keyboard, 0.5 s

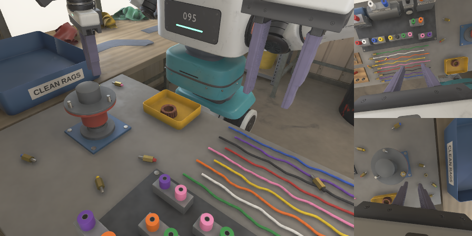R -240 321 639, -1 100 0, -54 0 84, 35. L 157 208 338, 0 100 0, -78 0 63, 56. Base. Camera 1326, 1 62 79, 100 -2 0

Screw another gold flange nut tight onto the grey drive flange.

R> d6 f25 w32 q47
